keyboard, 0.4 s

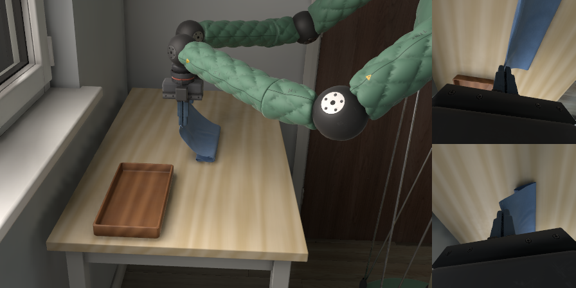R -67 560 1533, 1 100 0, 100 -1 -6, 2. L -78 560 1349, 1 100 0, 100 -1 -7, 2. Base. Camera 677, 1 42 91, 100 -3 0

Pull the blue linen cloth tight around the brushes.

R> a42 f53 w3 x2 L> a41 f53 w3 x2
